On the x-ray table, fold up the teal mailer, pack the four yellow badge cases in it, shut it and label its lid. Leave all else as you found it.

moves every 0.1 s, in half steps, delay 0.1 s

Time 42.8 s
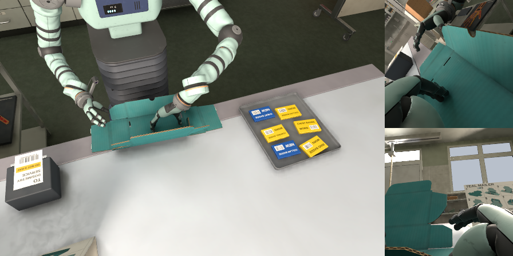C554 R432680389587537467491446416081t513489603i518589604m503589605e352679480 L484687387500600492597502525081t513509603i518411604m504410606e541641457

R524472459
R534472466t499501500
R545476476t500502501
R553482488
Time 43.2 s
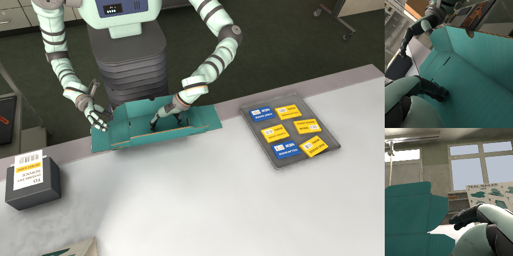C554 R437675381587537468491447416081t512487602i518589604m503589605e362683475 L483687387500600492597502525081t513509602i518411604m504410605e541641457

R554488501t501503501
R553498513
R549506524t502502500
R539512532
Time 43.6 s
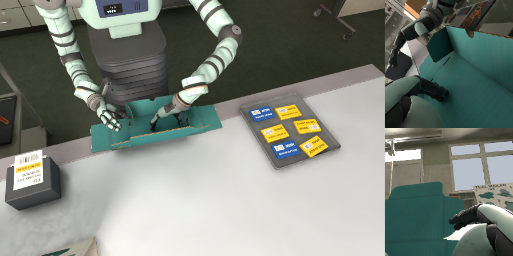C554 R449673380587537467491447416081t512490603i518589604m503589605e377685475 L483687387500600492597502525081t513509602i518411604m503410605e541640457

R526514533 Lm500501502
R515512527t502498500
Rt501498500
Rt501498500
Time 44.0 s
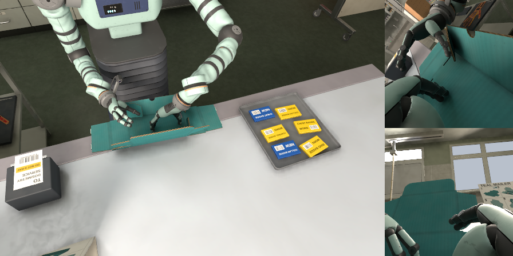C554 R456676387587537467491447416081t513492603i518589604m503589605e381684481 L483687387500600492597502525081t513508602i518411604m503410605e541641457

Rt501498499 Lt501498501
Rt500498499
hold
R494496494t501498499
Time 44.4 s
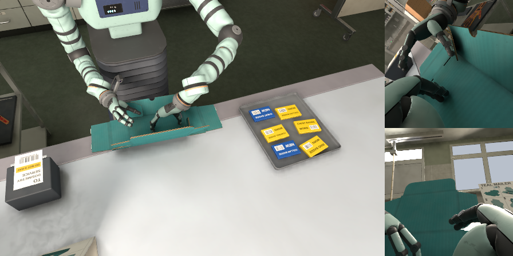C554 R456676387587537467491447416081t514491603i518589604m503589605e381684481 L483687387500600492597502525081t513509603i518411604m504410606e541641457

R485488479t500498499
R467484468t500499500 Lm500501500
R448484463t500501501
R438490457506498500500t499501501
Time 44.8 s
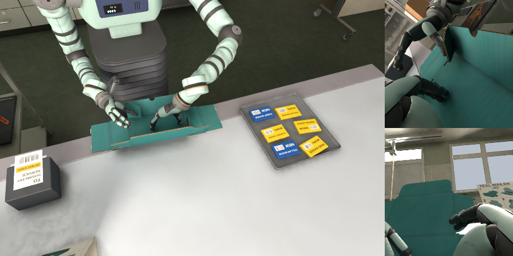C554 R452674383587537468491447416081t514489602i518589604m503589605e379684478 L483687387500600492597502525081t513509603i518411604m503410606e541641457

R439502445516496499500t499500500e443494441
R447514433528496499500t499500500e440488423
R460520422536494504500
R474522415540492508500
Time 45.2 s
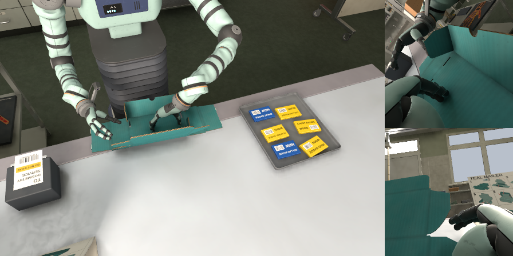C554 R439675372588541475494458410081t513490603i518589604m503589605e365683465 L483687387500600492597502525081t513509603i518411604m503411605e541640457

R492524410539490512500
R506524408537488516500
R516524409535486518500
R525522429527488517500 Lm500500502
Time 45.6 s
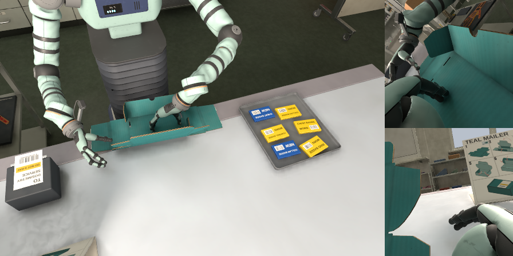C554 R437681353585552496504486401081t513490603i518589604m503589605e362676440 L483687387500600492597502525081t513509603i518411604m503411605e541640457

R536520468513492513500
R538514504506496504500 Lt500497500
R523500527502498498500
R510490539500496492500
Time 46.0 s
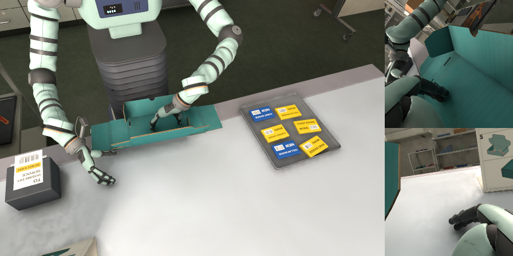C554 R443686344581558509511500401081t513490603i518589604m504590605e367670426 L483687387500600492597502524081t513509603i518411604m504410606e541640457

R506480542501492488500 L500514502
R510478543503492484500
R518480541503492484500
R526484537503492484500t501498499
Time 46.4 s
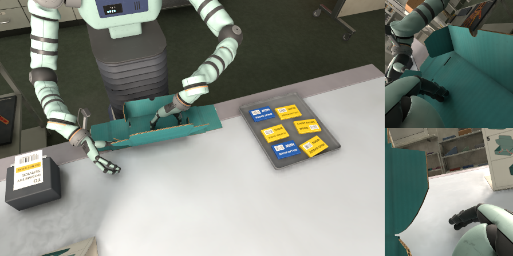C554 R446683353585551513515500401081t512491604i518589604m504590605e365672431 L483687387500600492597502524081t513508603i518411604m504410606e541641458

R535490532505492484500t501497499 Lm499501500
R543494522505494484500
R547498514503496484500
R550504504503498486500t502498499 Lm500501501
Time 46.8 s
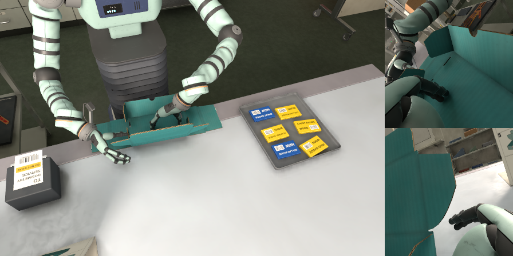C554 R453680360590540519521500402081t512489603i518589604m504590605e367674434 L483687387500600492597502524081t513509602i518411604m503410605e541641457

R548510494
R543512488t502500500
R531512485e539498490
R519508487t501503501e528498493
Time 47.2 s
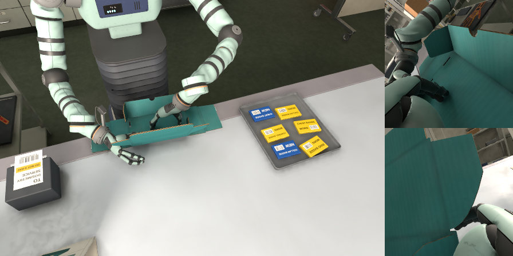C554 R464682360592534521522500402081t514487602i518589604m504590605e375675432 L483687387500600492597502524081t513509602i518411604m503410605e541640457

R508504492500502500500t500504501e512498495
Rt500505501
Rt499504501
Rt499504501
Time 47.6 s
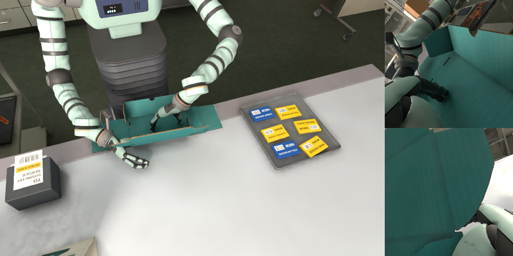C554 R466683358592534520522500402081t514490603i518589604m504590605e379675431 L483687387500600492597502524081t513509602i518411604m503410605e541640457

Rt499504501
Rt500504501
hold
Rt500502500
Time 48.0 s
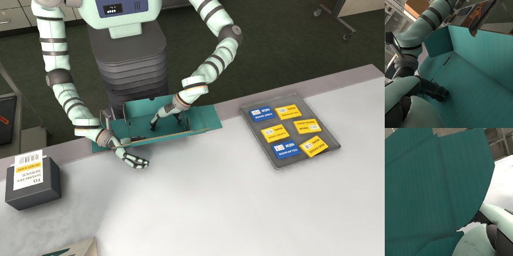C554 R466683358592534520521500402081t513493604i518589604m504590605e379675431 L483687387500600492597502524081t513509602i518411604m503410605e541640457

Rt500500499 Lm500502502
Rt500500499
hold
R490496504
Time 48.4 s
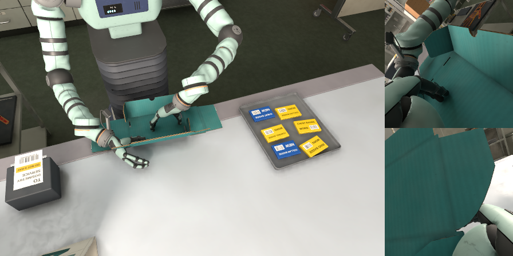C554 R466683358592534520521500402081t514494603i518589604m504590605e379675431 L483687387500600492597502524081t513508602i518411604m503410605e541641457

R473488513
R453484514500500502500 L500504502
R432484507498500508500 L500488502
R418484500498500510500t499498501 L500460500
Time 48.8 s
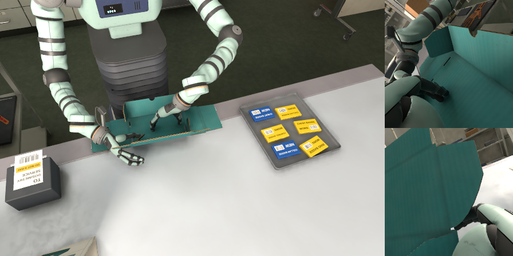C554 R461681360592535520521500402081t514494603i518589604m504590605e373675433 L483687387500600492597502524081t513508603i518411604m503410606e541640457

R412482496498500510500t499496501 L500426502t500503501m500500499
R420482496 L493418516498500498500t500504501
R438486499 L485430529494498498500m500499499
R462490500 L476452549488494495500t500501500
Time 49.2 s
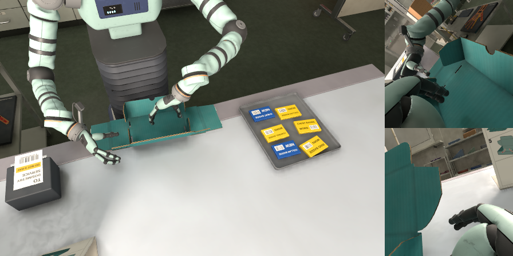C554 R443678359589541519521500402081t513490603i518589604m504590605e359673435 L483674388501600492597501525081t513509603i518411604m503411606e544633456

R484494501 L463478570482490493500
R498498502 L456492584480490493500
Re510502498 L454494588478490493500
L452498586480490493500
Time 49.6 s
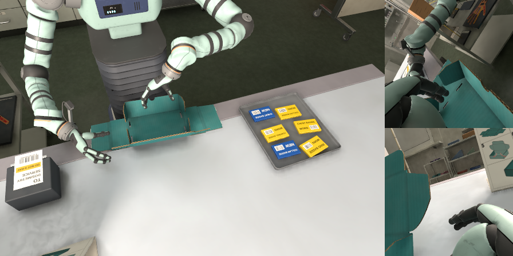C554 R437678358589541519521500402081t513490603i518589604m504590605e355672435 L476668402507598480595500531081t513510603i518411604m503411606e551631462

L454500582480492493500
L467516561484494495500
L485540525
L496548504498498500500
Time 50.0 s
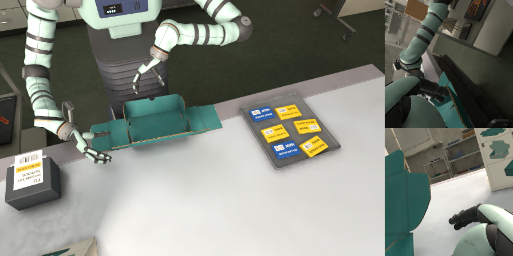C554 R437678359589541519521500402081t513490603i518589604m504590605e356672436 L466670418514593465593500537081t513510603i518411604m503411606e550640467

L500542498
L502526498
R500496502
L500500502
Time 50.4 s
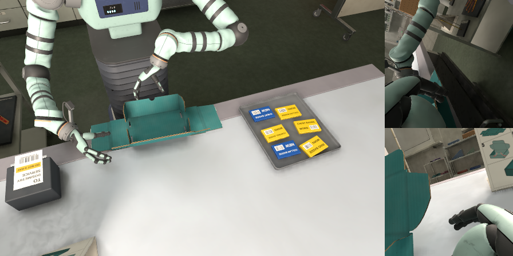C554 R438678358589541519521500402081t513490603i518589604m504590605e356672436 L466678418514593465592500538081t513510603i518411604m503411606e549644469

hold
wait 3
R500498504 L500498504
hold
hold
